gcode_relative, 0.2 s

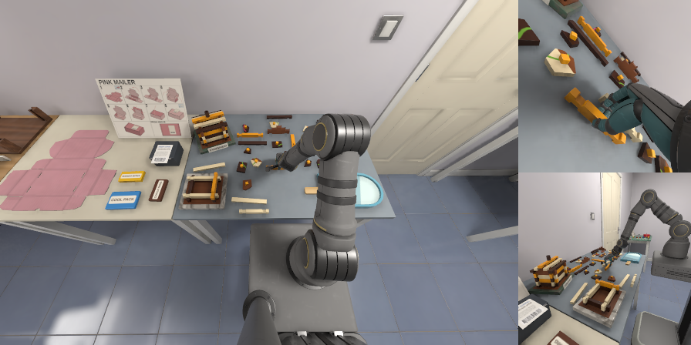R 496 59 22, 0 0 -100, 100 1 0, 10, tips 13 27 105, 18 49 106, 4 50 105. Base. Head 0 58. Camera 8 159 745, 53 0 -85, 0 -100 0

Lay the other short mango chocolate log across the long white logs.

G91 G1 X-0.2 Y0.3 Z7.2 A0.0 B0.0 C0.0 S0.0
